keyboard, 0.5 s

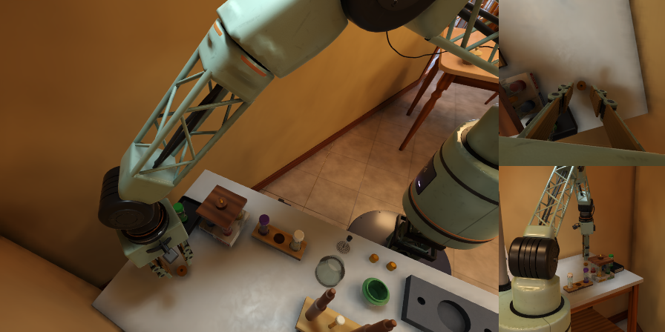R -218 697 234, 0 100 0, -82 0 -58, 46. Camera 771, -2 76 64, 100 2 0

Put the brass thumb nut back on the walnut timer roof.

> d1 f26 w1
